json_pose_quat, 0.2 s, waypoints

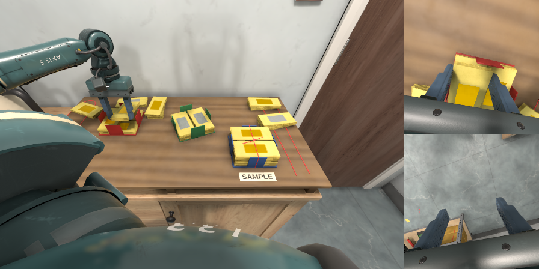R 252 -399 1039, 1 0 -100, 87 50 1, 76. L 299 511 934, -11 -8 -99, -57 82 0, 55. Base. Head 35 45. Camera 96 47 1278, 58 41 -71, 57 -82 0
{"right": {"position": [0.252, -0.399, 1.039], "rotation": [0.005, 0.500, 0.866, 0.003], "gripper": 0.076}, "left": {"position": [0.299, 0.511, 0.934], "rotation": [0.066, 0.300, -0.951, 0.021], "gripper": 0.055}, "base": [0.000, 0.000, 0.000], "head": [0.610, 0.785]}

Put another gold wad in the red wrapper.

{"left": {"position": [0.302, 0.511, 0.921], "rotation": [0.064, 0.302, -0.951, 0.021], "gripper": 0.053}}
